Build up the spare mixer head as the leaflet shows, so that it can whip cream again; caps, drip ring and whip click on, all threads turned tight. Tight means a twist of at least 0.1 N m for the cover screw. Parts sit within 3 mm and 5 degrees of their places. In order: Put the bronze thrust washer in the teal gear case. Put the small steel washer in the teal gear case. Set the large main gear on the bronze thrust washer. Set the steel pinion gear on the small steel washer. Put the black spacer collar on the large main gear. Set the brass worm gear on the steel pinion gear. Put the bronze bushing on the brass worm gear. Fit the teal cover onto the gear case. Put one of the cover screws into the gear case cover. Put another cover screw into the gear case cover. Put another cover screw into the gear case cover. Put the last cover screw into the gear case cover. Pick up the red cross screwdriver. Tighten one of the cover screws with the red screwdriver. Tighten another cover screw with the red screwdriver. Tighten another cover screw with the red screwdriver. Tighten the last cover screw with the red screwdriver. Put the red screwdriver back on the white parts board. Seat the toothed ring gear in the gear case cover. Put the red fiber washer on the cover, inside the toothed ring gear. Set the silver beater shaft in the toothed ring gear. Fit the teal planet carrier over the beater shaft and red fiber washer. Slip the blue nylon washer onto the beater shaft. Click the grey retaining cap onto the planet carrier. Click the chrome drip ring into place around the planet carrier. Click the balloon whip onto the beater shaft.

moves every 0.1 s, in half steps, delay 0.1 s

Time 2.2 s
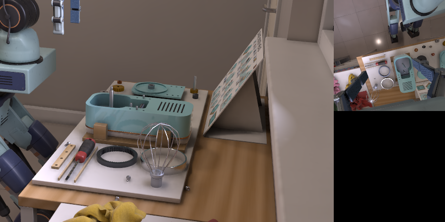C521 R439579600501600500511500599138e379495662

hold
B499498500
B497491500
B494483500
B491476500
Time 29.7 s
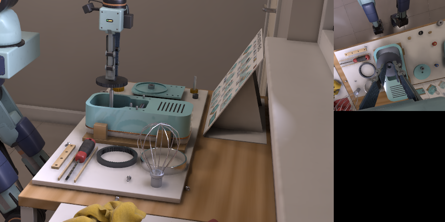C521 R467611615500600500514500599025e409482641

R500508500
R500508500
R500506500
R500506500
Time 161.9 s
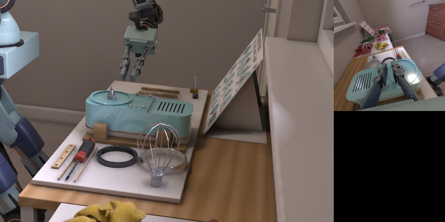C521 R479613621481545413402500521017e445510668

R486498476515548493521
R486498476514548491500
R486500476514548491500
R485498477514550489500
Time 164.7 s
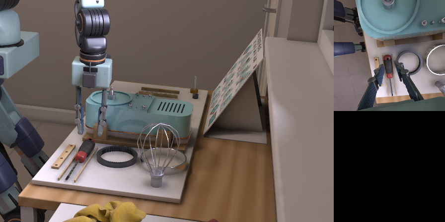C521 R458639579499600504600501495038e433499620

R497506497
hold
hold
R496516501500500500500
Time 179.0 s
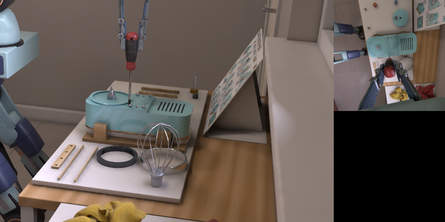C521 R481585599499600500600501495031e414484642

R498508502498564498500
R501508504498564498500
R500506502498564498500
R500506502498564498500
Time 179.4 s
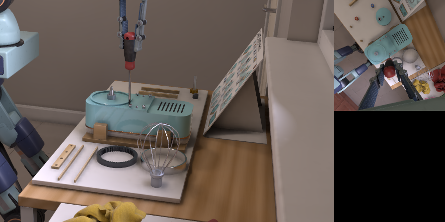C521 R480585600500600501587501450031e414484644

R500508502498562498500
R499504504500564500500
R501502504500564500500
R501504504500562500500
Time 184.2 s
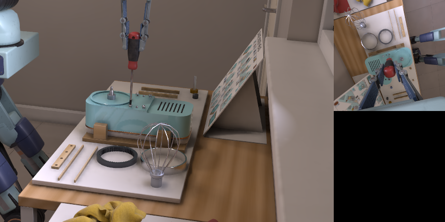C521 R482586602500600500401500516031e410483635

R503512497500548500500
R503510497500558500500
R503510497500560500500
R502508498498560500500
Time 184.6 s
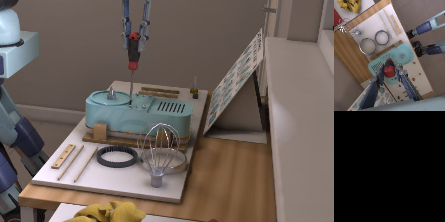C521 R483586602500600500410500544031e410483635

R501508496498560500500
R501508496498560500500
R501508494498562500500
R501508494498560500500
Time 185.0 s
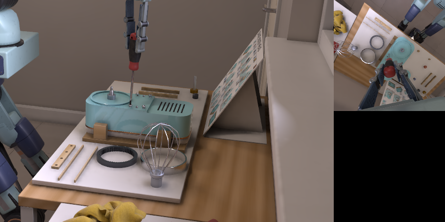C521 R483586601500600501439500579031e411483636

R501508494498560500500
R501506496498560500500
R499508496498560500500
R499508494496560501500
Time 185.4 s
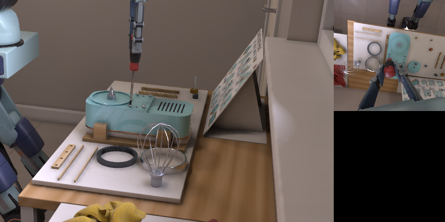C521 R483586600500600501479499598031e412484637

R499508494498560500500
R499508494498560502500
R497506497497560503500
R495508497496560501500
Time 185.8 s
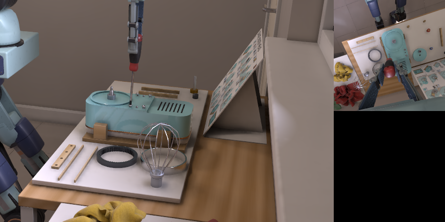C521 R483586599500600502524498597031e413484638

R495508495496560501500
R497508495498560502500
R497506495498560502500
R495508497497562503500
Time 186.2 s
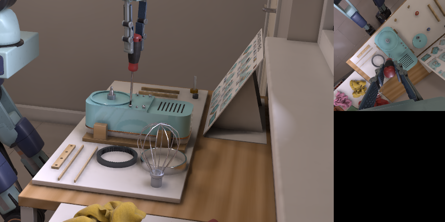C521 R483586599501600501564499577031e413484639

R496508499497562503500
R495506497497560503500
R495508497497560503500
R493508497497560503500
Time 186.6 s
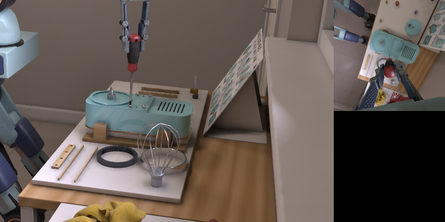C521 R482586599501600501591499541031e413484640

R494508499497560503500
R496508499497560503500
R496508499497560503500
R496508499498560502500
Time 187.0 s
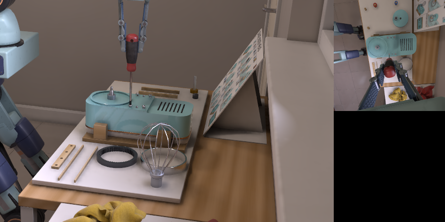C521 R481586599501600501600499498031e414484642

R494508501498560502500
R496508501497560503500
R497508503497560503500
R496508501498560502500
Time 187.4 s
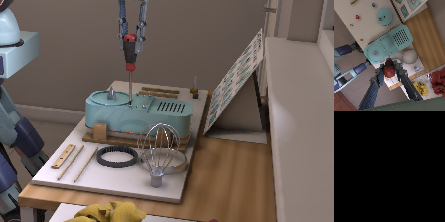C521 R481586599501600501589500454031e414484644

R496506501498560502500
R498508502498560502500
R498508502497560503500
R498508502496560501500
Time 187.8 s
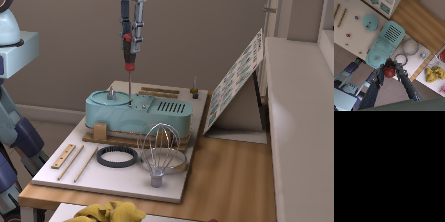C521 R480586600501600501560501420031e414484645

R498508502498562500500
R500508502498562500500
R500508502498560502500
R500508502496560501500
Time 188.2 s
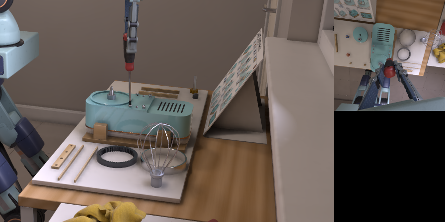C521 R480586601501600501519501402031e415484648

R500506502498556500500
R502506500498534500500
hold
R500506498498504500500
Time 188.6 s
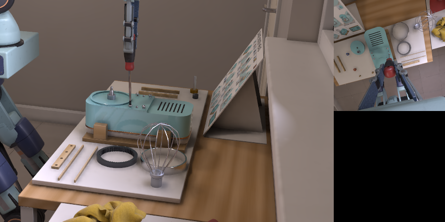C521 R480586601500600501482501402031e416485650

hold
hold
R500496498
R500486500498492500500
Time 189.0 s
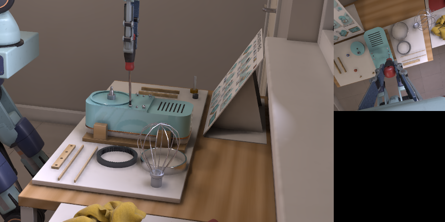C521 R480586601500600501481501402031e416485650

R502486500498456500500
R502494502500418500500
R502500500500400500500
R502500500500396500500
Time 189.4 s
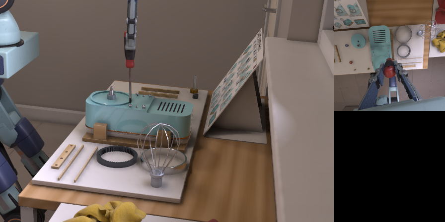C521 R480585601500600500513500401031e414484648

R502500502502396500500
R502500502502398500500
R502500502502396500500
R502500502500396500500
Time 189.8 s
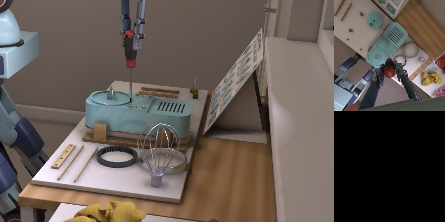C521 R481585601500600500580500440031e413483645

R502500500500398500500
R500500500502398500500
R500498500502398500500
R502498502500396500500
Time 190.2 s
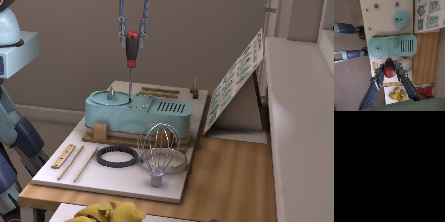C521 R481585601500600500599500514031e411483642

R502500502500396500500
R502502502500396500500
R502500500502396500500
R500500500502398500500
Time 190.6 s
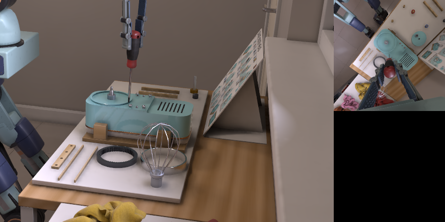C521 R482584602500600500559500580031e411483640

R500500502500396500500
R502500502500396500500
R502500502500396500500e502502498
R502500500502396500500
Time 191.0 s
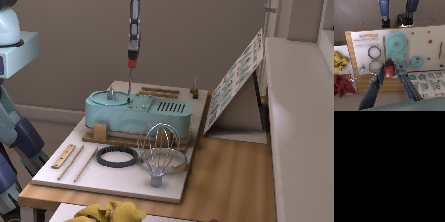C521 R482584602500600500485500599031e410483638

R500500502502396500500
R502500500500398500500
R502500502500396498500
R502500502502402498500
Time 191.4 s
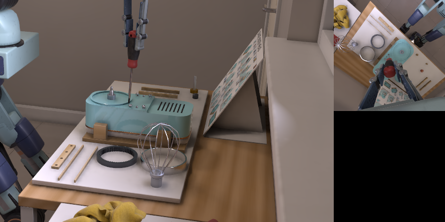C521 R482584602500600500419500559031e410483636

R500500500500440500500
R500500500500480500500
R500498500500498500500
R500498500500500500500
